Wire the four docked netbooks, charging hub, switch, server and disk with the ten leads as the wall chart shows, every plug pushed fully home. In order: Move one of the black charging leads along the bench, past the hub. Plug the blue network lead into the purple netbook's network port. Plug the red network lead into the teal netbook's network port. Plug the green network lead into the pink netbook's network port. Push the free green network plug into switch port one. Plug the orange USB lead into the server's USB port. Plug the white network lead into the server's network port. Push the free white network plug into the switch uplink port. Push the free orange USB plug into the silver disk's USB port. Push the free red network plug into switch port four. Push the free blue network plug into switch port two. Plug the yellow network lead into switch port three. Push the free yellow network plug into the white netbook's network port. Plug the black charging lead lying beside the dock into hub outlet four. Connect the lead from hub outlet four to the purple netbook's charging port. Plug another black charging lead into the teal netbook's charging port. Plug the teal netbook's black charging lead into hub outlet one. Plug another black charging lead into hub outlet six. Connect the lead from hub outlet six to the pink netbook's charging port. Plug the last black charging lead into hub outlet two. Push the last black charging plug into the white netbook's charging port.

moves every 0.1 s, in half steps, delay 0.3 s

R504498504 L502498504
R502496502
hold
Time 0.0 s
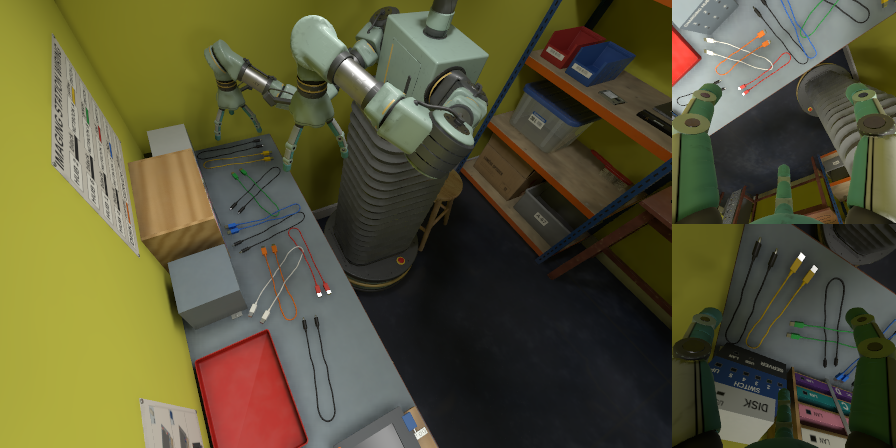C556 R431685476500600500537500407142t500418647i571541647m429541647e496653471 L499629390500600500463500593142t500582647i571459647m429459647e555588352

R502496502
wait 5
Rt500501500i499500500m501500500 L506494502
R500490502498500502500t500509500i492496500m508496500 L526484498
R498482502498500504500t500512500i490494500m510494500 L551470492
R494466500495500510500t500511500i491494500m509494500 L579456488
R492454499493500514500t500507499i491495499m509495499 L597446483
R488440497493500518500t500506500i491495500m509495500 L610440482
R484432497491500519500t500505500i491495500m509495500 L614438480
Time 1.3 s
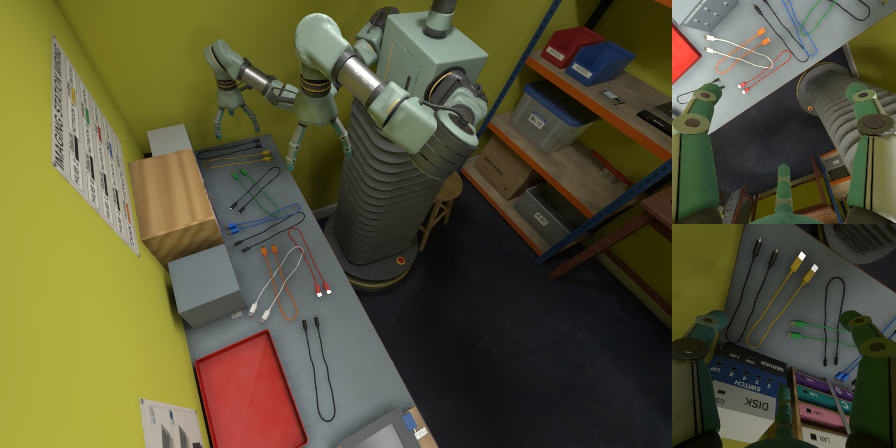C556 R431685476500600500537500407131t500427647i563537647m437537647e496653470 L502628390500600500463500593142t500582647i571459647m429459647e558587351

R480424495490500521500t500506500i490494500m510494500 L614438482
R478420494488500521500t500507500i490494500m510494500 L612438482
R478420494488500523500t500508500i490494500m510494500 L612438482
R480422495488500521500t500508500i490494497m510494497 L614438480
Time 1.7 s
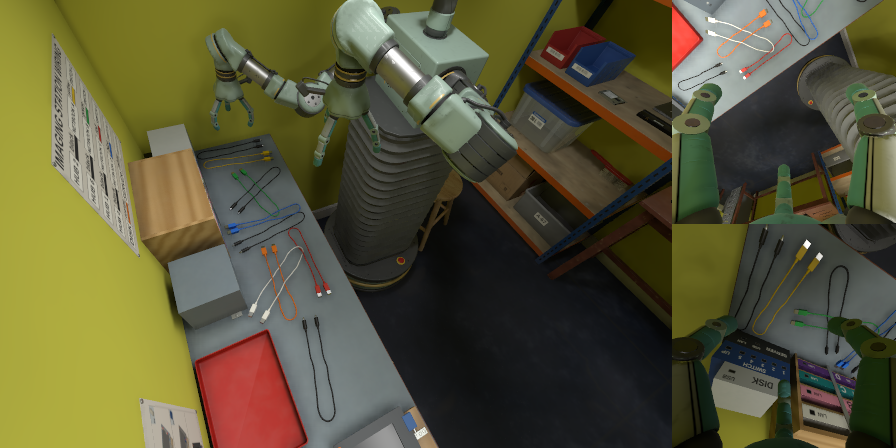C556 R429678475492600497537500407111t500435647i554531647m446531647e496650469 L516620387500600500463499593142t500582647i571459647m429459647e572584347

R482430497490500521500t500508500i490494493m510494493 L612438482e602474503
R486438497493500518500t500508500i490494489m510494489e490478501 L608442482
R490452499493500514500t500509500i489494489m511494489 L593448485
R492464499495500510500t500512494i490494493m510494493 L577456489
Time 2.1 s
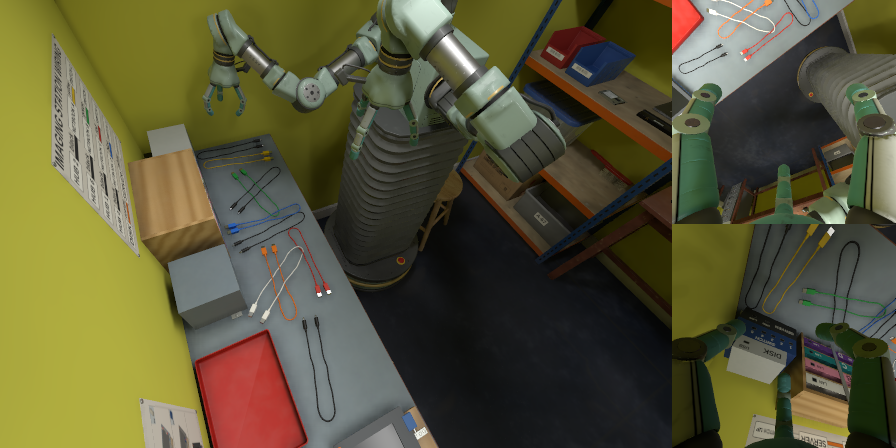C556 R424664473479597490537498407083t500445647i540523646m460523646e495645468 L536609382499600500463499593142t500582647i571459647m429459647e588580345

Rt500512490i491495497m509495497 L551470494
Rt500512487i491495499m509495499
Rt500511491i495497499m505497499
Rt500508495i495497499m505497499
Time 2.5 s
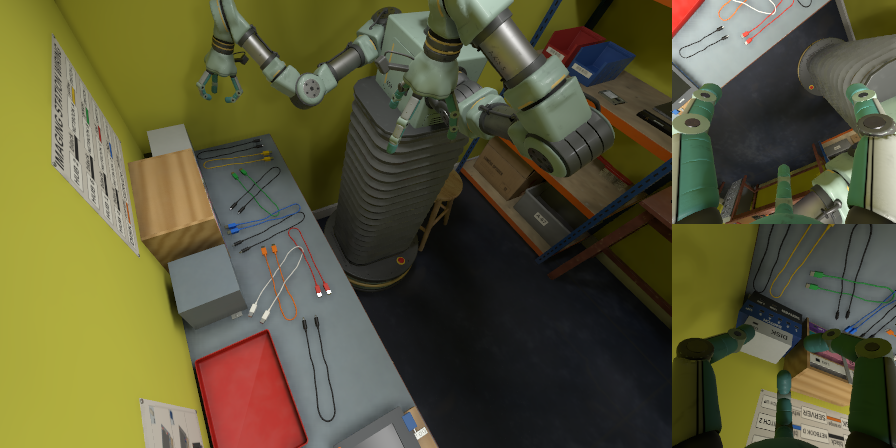C556 R422655472471595486537498407053t500457645i526515634m474515634e494642468 L553601379499600501463499593142t500582647i571459647m429459647e603577346

Rt500506499i495497500m505497500 L502498504498500500500
Rt500505500i496498500m504498500
Rt500505500
Rt500506500
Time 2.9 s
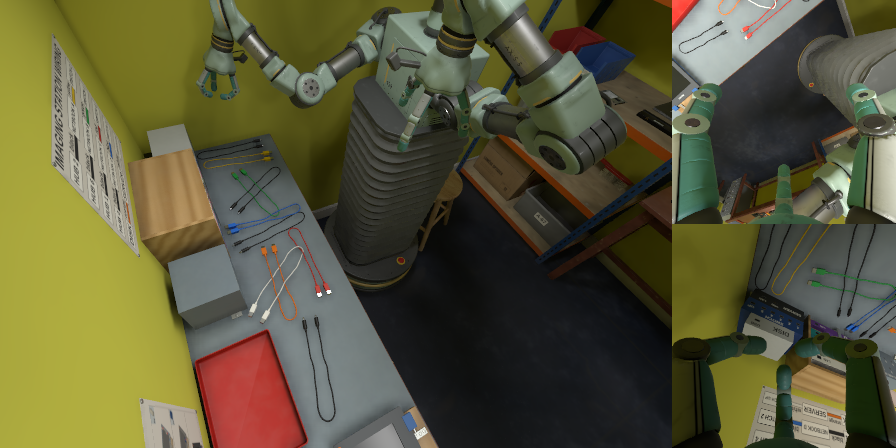C556 R421655472470594486537498407031t500472633i519511633m481511633e494641468 L555599378500600501463499593142t500582647i571459647m429459647e607576347

R504496504t500505500
R504494506t500505500 L502494506
Rt500501499i497498498m503498498
R504494506t500501500i501500500m499500500
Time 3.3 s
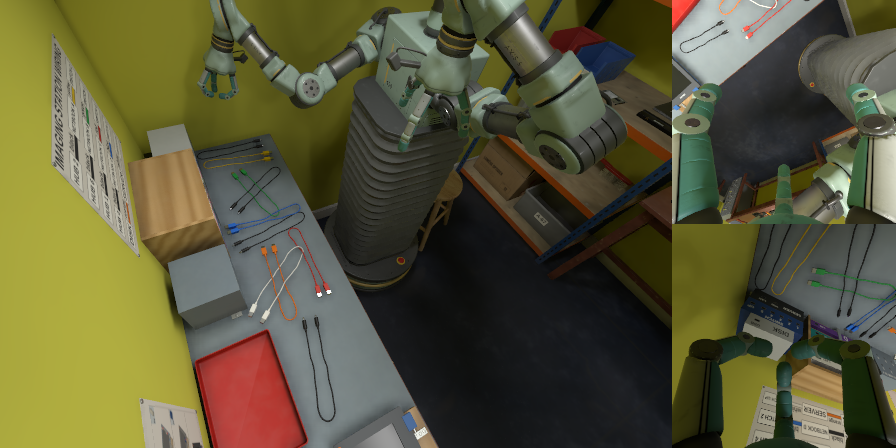C556 R421655472469594486537498407022t500478633i515509633m485509633e494641468 L556599378500600500463500593142t500582647i571459647m429459647e607576347

Rt500501500i501500500m499500500
hold
hold
B500501500
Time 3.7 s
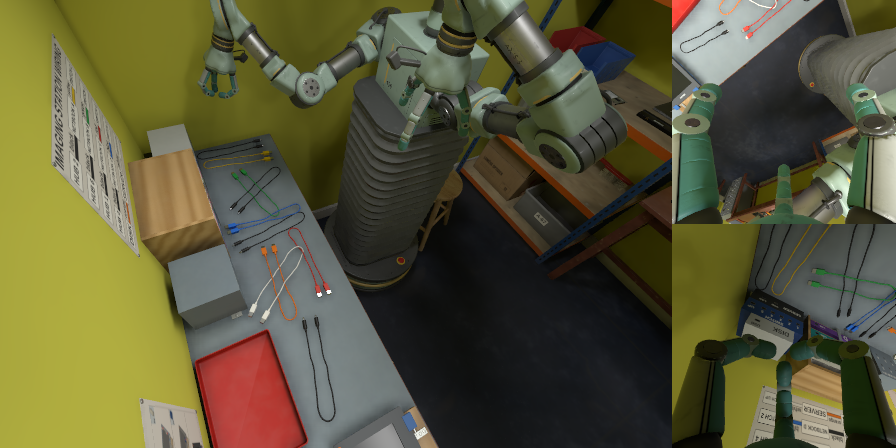C556 R422654472470594486537498407017t500482632i514508632m486508632e494641468 L556599379500600500463500593142t500582647i571459647m429459647e607575347

B502506501
L502498504 B505514503
B507523506
B510532508
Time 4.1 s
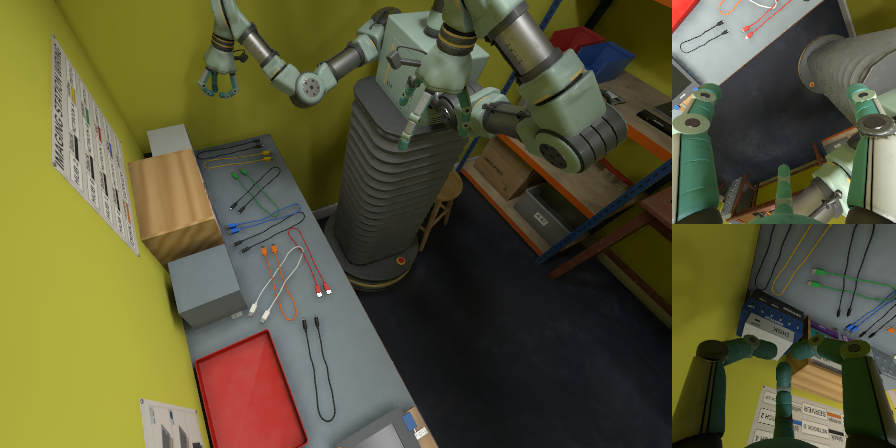C556 R422654472470594486537498407018t500483632i515508632m485508632e494641467 L556599379500600500463500593142t500582647i571459647m429459647e607575347

B513540510
B515546511
B516551512
B517555513
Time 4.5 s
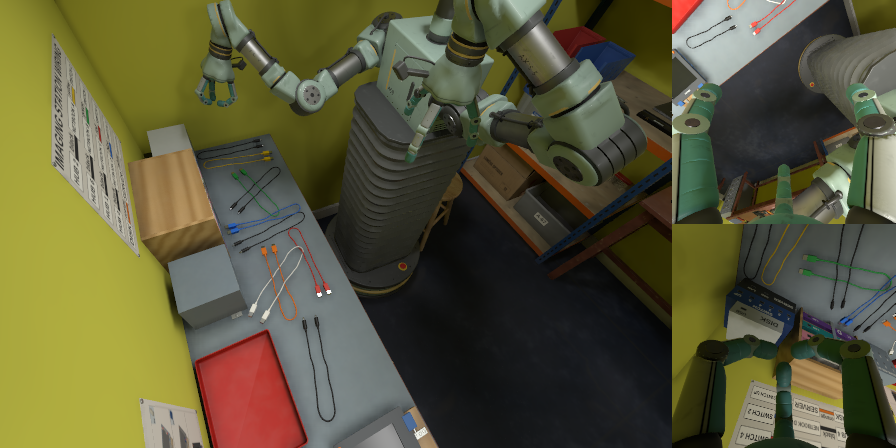C556 R422654461470594485538497408018t500483632i515508632m485508632e495641456 L558598370500600499462501592142t500582647i571459647m429459647e609576338

B517558514
B518559514
B518558514
B518557514
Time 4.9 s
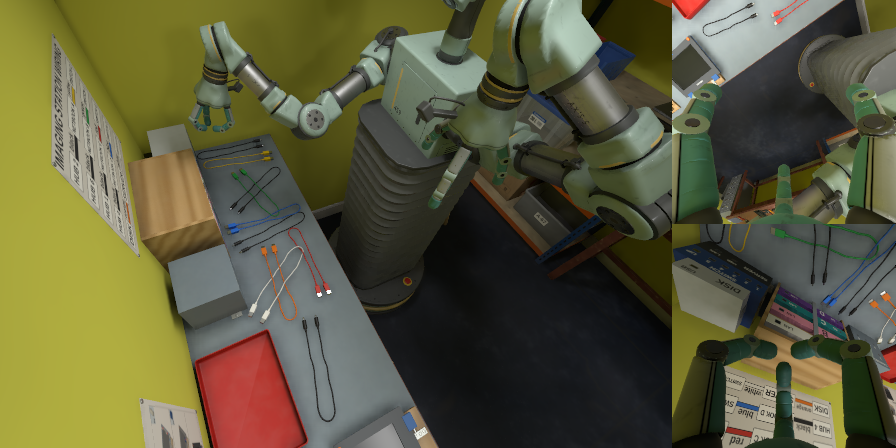C556 R425654427470594484542498409018t500483632i515508632m485508632e497641430 L564599342500600500458500591142t500582647i571459647m429459647e616576316

B517554513
B515549512
B513543511
B512537509
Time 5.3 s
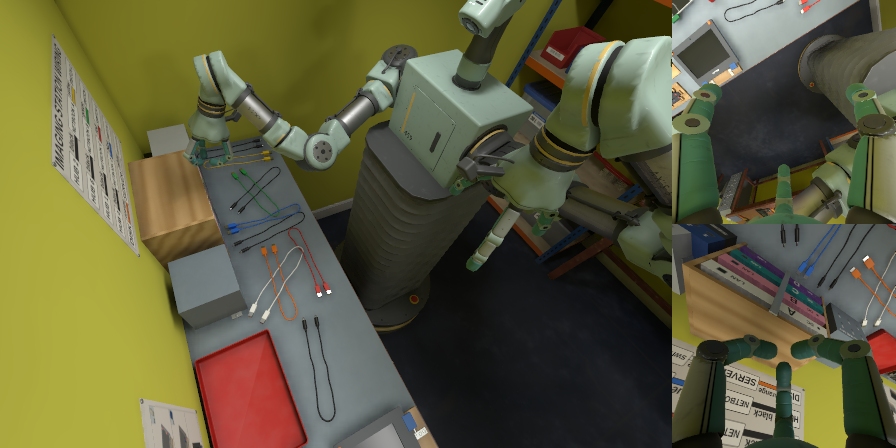C556 R430654394471594483546498411018t500483632i515508632m485508632e502641400 L573599314500600500454500589142t500582647i571459647m429459647e625575291

B509529507
B506520505
B504511502
hold
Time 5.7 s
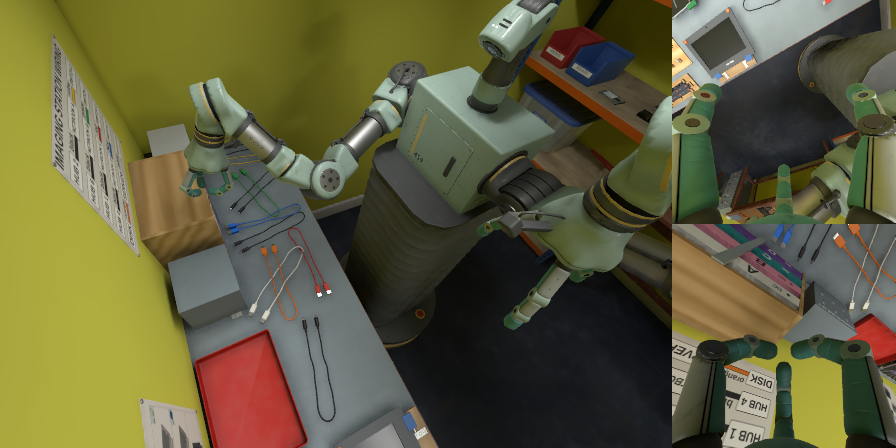C556 R434654371472594482549498413018t500483632i515508632m485508632e506641378 L580599295500600500452500588142t500582647i571459647m429459647e633575273

hold
hold
hold
hold
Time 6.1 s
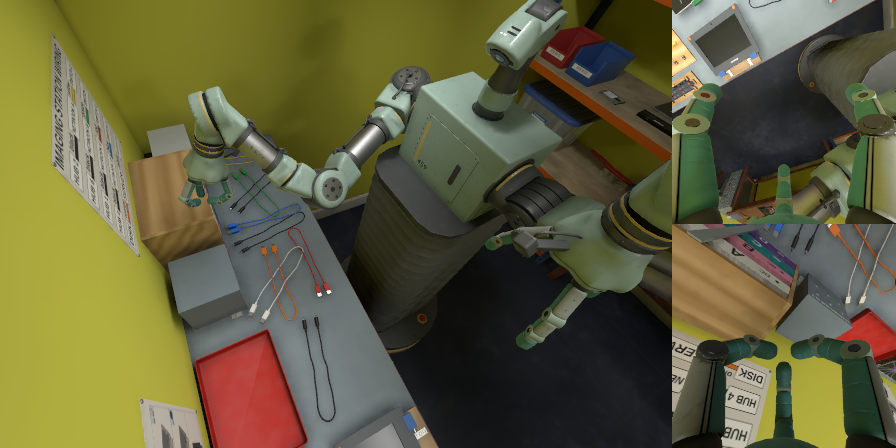C556 R435654366472594482549498413018t500483632i515508632m485508632e507641371 L581599291500600500451500587142t500582647i571459647m429459647e635575267

hold
hold
hold
hold
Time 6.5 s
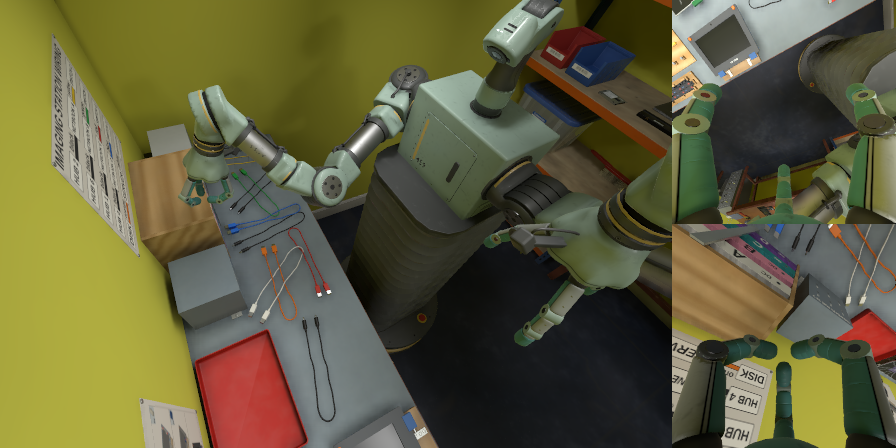C556 R435654366472594482549498413018t500483632i515508632m485508632e507641371 L581599292500600500451500587142t500582647i571459647m429459647e635576267

hold
hold
hold
hold
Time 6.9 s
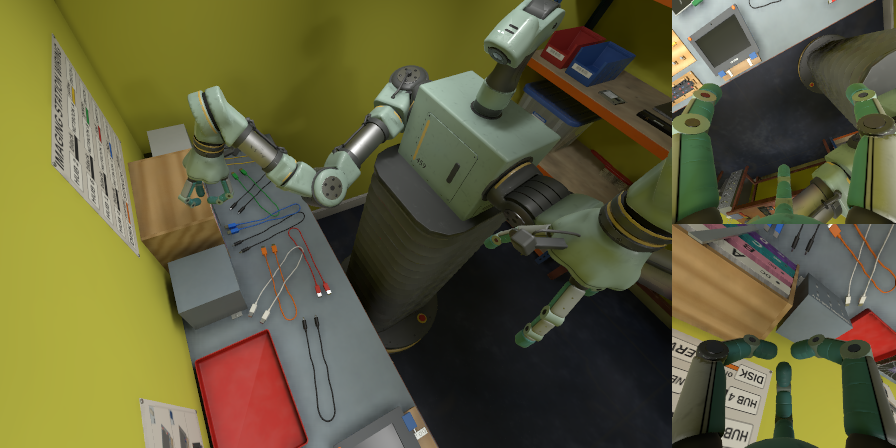C556 R435654366472594482549498413018t500483632i515508632m485508632e507641371 L581599292500600500451500587142t500582647i571459647m429459647e635575267

R490484527514506507500
R478470553527512512500
R471460572539518517500
R470454576545520519500
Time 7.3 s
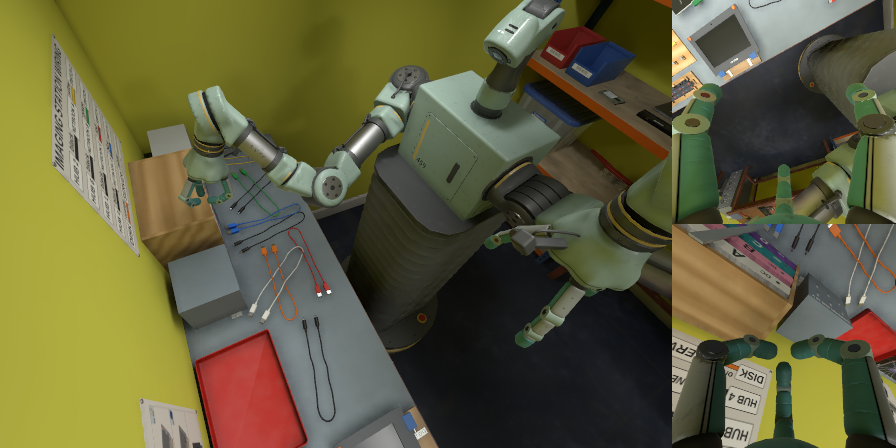C556 R435654366472594482549498413018t500483632i515508632m485508632e507641371 L581599291500600500451500587142t500582647i571459647m429459647e635575267

R472452580549522522500
R474446584554524524500
R475438596564528527500
R476430607576532528500
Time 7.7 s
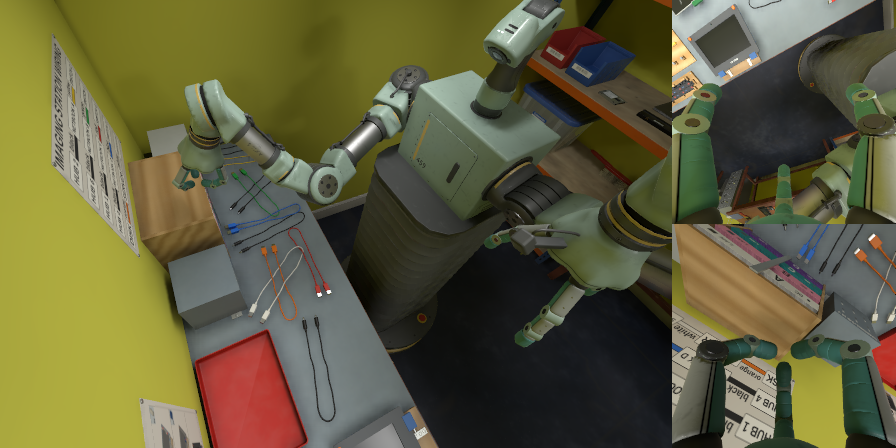C556 R430648377462593505540521411018t500483632i515508632m485508632e505641373 L581599292500600500451500587142t500582647i571459647m429459647e635575267

R482424615584534528500
R488418615590538529500
R498416610594538527500
R509414601594540525500
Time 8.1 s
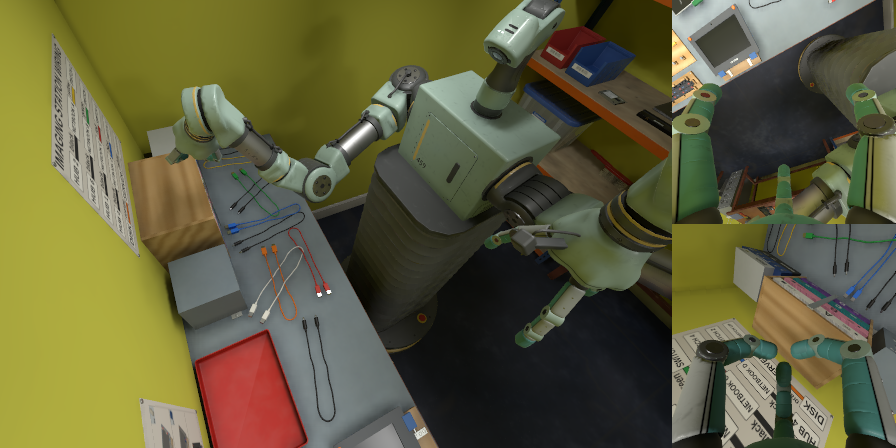C556 R426638394454577544520558421018t500483632i515508632m485508632e501643378 L581599292500600500451500587142t500582647i571459647m429459647e635575267

R520414590595540523500e467542566
R526414580595542519500
R533416567595546515500
R538418555595548513500
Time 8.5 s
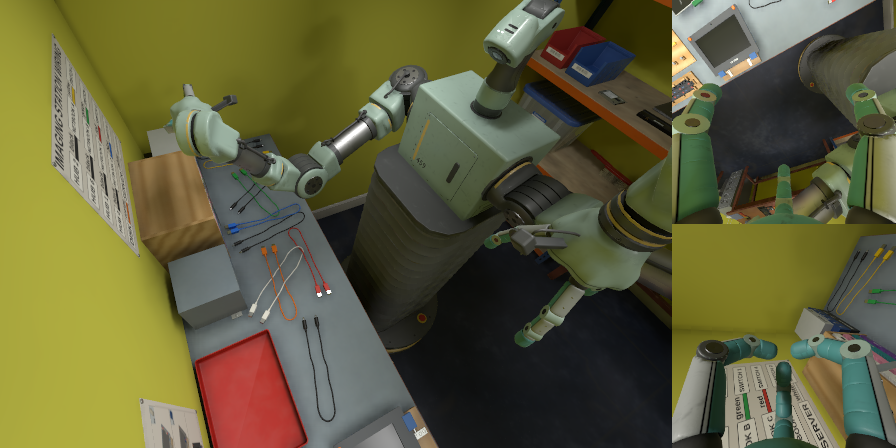C556 R425623413460536584496591459018t500483632i515508632m485508632e496648386 L581599292500600500451500587142t500582647i571459647m429459647e635575267

R545422539593552511500
R550426528592554509500
R553432514588560508500
R556440500585562510500
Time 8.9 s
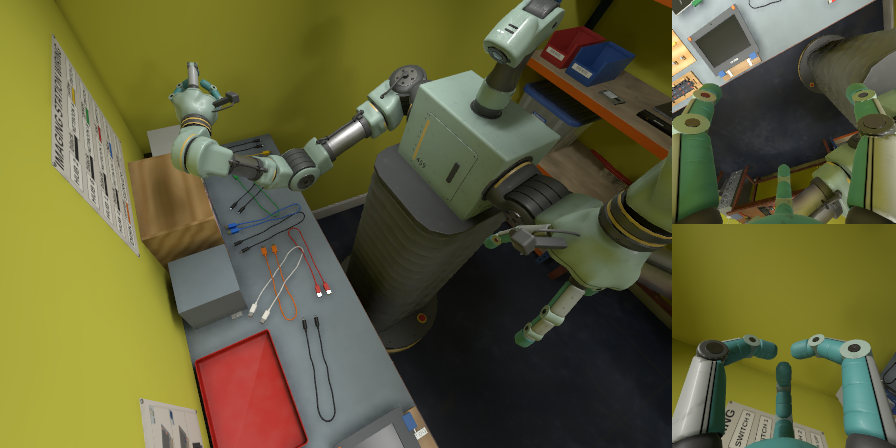C556 R431608424483483597484598514018t500483632i515508632m485508632e491655398 L581599292500600500451500587142t500582647i571459647m429459647e635575267

R557450486581566512500
R558462474579570512500
R557474464575574515500
R553486456573574519500e479500595
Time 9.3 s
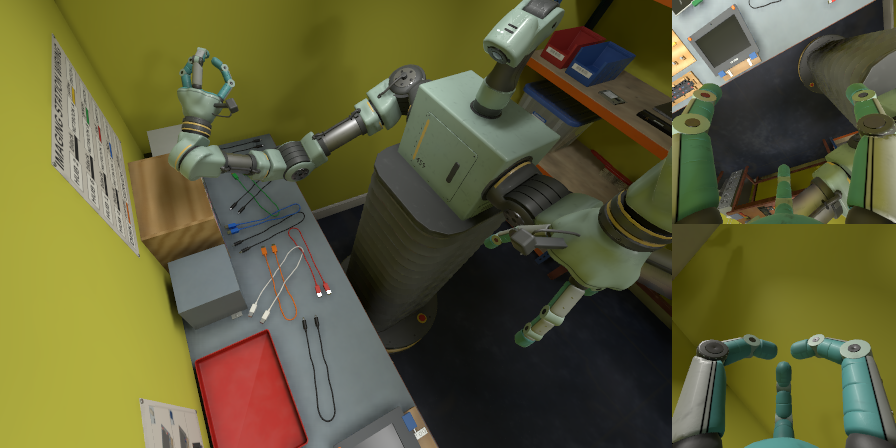C556 R441596425515438577493577563018t500483632i515508632m485508632e488661411 L581599292500600500451500587142t500582647i571459647m429459647e635576267

R550500449570576525500
R548514445568576531500
R544530441566576537500
R538542441563574543500
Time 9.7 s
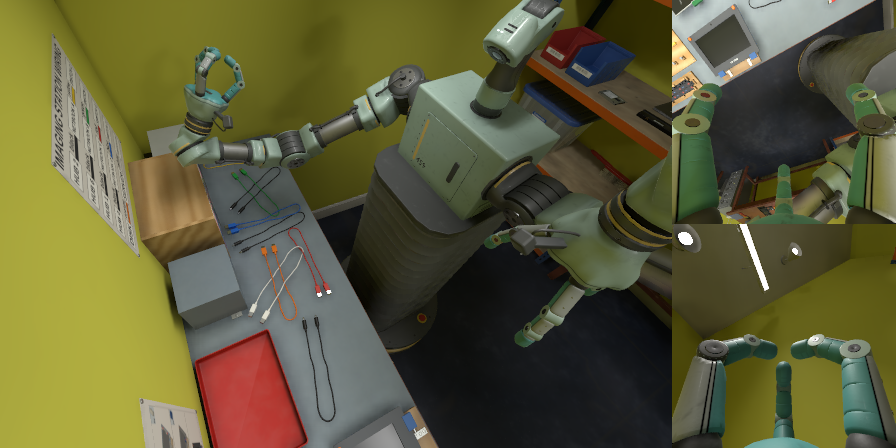C556 R451591417544416533520545587018t500483632i515508632m485508632e485663425 L581599292500600500451500587142t500582647i571459647m429459647e635576267

R532558442561572550500
R526572448560568556500
R519586455560564562500
R513596465559560566500
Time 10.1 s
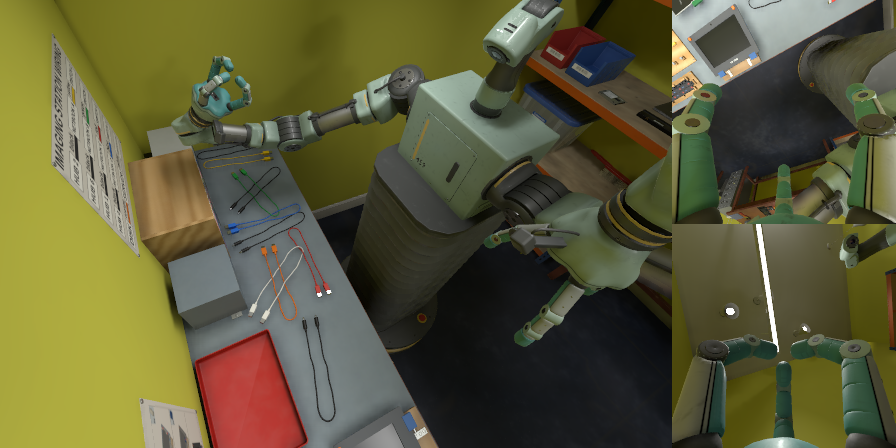C556 R458597405563425479551519584018t500483632i515508632m485508632e483662442 L580599292500600500451500587142t500582647i571459647m429459647e635576267

R504604476559556570500
R497610490559550574500
R488614503559544578500
R481614515558540580500
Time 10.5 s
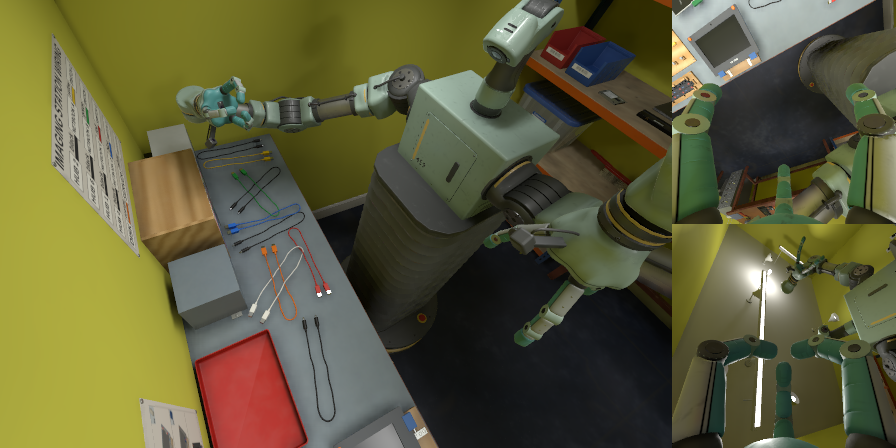C556 R460612396567463435573515567018t500483632i515508632m485508632e483658458 L580599292500600500451500587142t500582647i571459647m429459647e635576267

R474612530560534583500
R469608542560532583500
R464598556560526583500
R461586565558522582500
